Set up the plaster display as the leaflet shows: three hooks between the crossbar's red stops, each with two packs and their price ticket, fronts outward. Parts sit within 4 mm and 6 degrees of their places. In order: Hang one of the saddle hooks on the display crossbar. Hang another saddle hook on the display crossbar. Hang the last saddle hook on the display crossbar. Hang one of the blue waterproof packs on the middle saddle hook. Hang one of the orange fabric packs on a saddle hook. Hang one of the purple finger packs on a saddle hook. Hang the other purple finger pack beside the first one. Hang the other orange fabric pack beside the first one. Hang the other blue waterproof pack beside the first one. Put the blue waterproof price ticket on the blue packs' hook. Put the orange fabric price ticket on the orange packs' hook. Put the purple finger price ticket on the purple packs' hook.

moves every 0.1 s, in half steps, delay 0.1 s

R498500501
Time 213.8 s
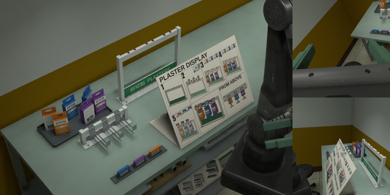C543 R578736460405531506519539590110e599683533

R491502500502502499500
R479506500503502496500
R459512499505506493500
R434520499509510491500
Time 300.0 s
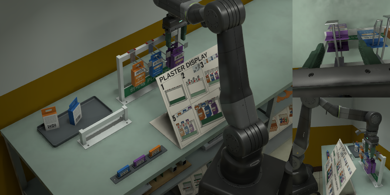C543 R528787641500600500423500436069e560702558

R397464451500458500500
R391476449501442502500
R392490451501430502500
R398498453500426500500
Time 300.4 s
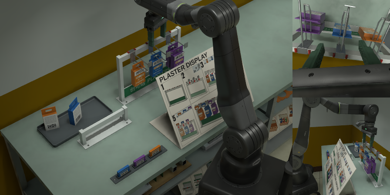C543 R506779631500600500445500416069e554702554

R399506454498424501500
R396510454498424501500
R396514454500426500500
R398516453501426502500
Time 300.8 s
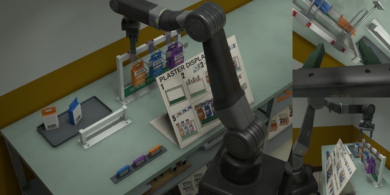C543 R484780622500600499499499400069e544706553

R400520454499424503500
R400520454499424503500
R400524454501424502500
R403526450501424502500
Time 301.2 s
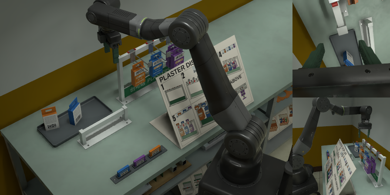C543 R461784612500600499553499415069e531712552

R405530449500426500500
R405532449500426500500
R406536448501424502500
R410540446499424503500
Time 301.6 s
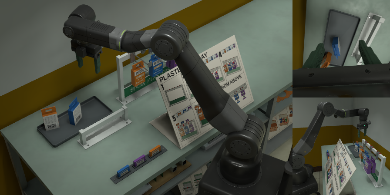C543 R440791601501600500590499457069e516721550

R411544443499426503500
R410548442501430502500
R412548441501442502500
R417548442500458500500
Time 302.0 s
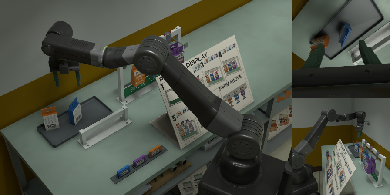C543 R418802587500600500599500517069e499738545

R431542451500474500500
R446534463499486503500
R467522477
R484514488
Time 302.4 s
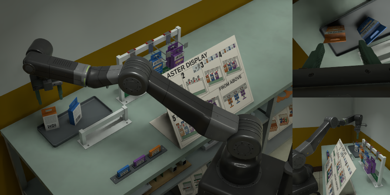C543 R403811577500600500594500534069e489753542

R495506496500500500500
hold
hold
hold
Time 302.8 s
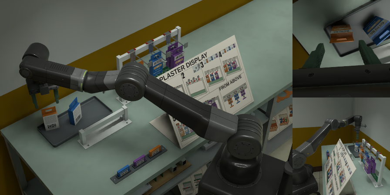C543 R402812576500600500594500534069e488755541

hold
hold
R504498503
R506496503
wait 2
